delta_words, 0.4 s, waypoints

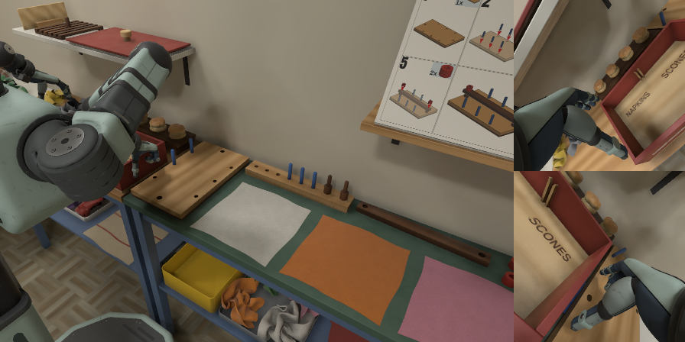R -334 630 899, 0 100 1, 51 -1 86, 60, tips 12 -11 103, 13 86 105, 5 37 63, -8 34 55. L -649 486 1055, 0 100 0, -55 0 -84, 81, tips 13 10 103, 18 -89 104, 3 -89 105, -11 -90 102. Base. Camera 694, 1 58 81, 100 -2 0

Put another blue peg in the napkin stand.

R left 5 down 23 away 1 cw 1 open 1t500500500i499502498m500500500r500500500 L right 0 tipaway 0
